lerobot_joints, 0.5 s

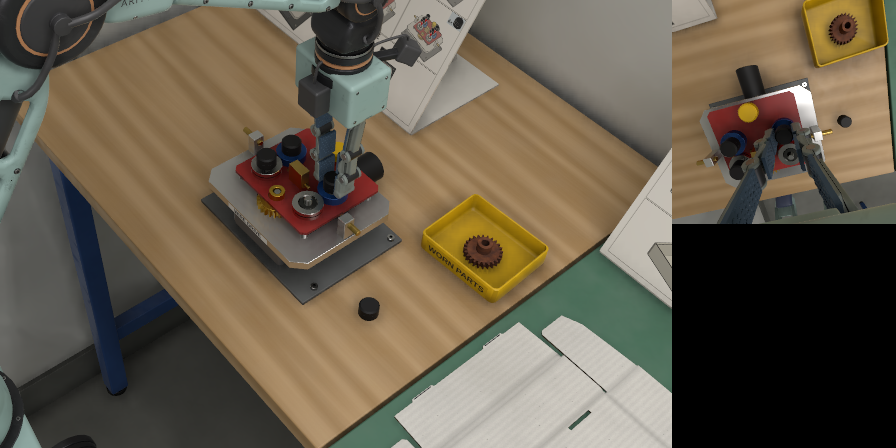R joints -4 25 3 91 -1 64 0, 540 53 120, 1 0 -100, 12 -99 0, 25. Torso joints 285. Base. Camera 56 -583 939, 40 52 -75, 83 -56 6
{"j1.pos": -3.5, "j2.pos": 24.6, "j3.pos": 3.0, "j4.pos": 91.4, "j5.pos": -1.3, "j6.pos": 63.6, "j7.pos": 0.0, "grip.pos": 18, "t1.pos": 284.7, "forward.pos": 0.0, "left.pos": 0.0, "turn_left.pos": 0.0}

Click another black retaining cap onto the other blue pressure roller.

{"j1.pos": -3.5, "j2.pos": 25.5, "j3.pos": 3.0, "j4.pos": 92.1, "j5.pos": -1.3, "j6.pos": 62.0, "j7.pos": 0.0, "grip.pos": 10, "t1.pos": 284.2, "forward.pos": -0.2, "left.pos": -0.1, "turn_left.pos": 0.0}
